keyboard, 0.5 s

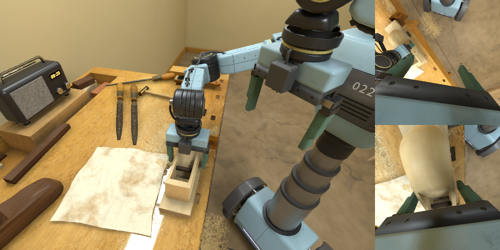R 7 469 377, 0 100 -1, 97 0 -24, 92. L 162 218 267, 0 100 0, 52 0 -85, 110. Camera 517, 1 65 76, 100 -2 0

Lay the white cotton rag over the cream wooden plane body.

R> a1 r37 w1 z5
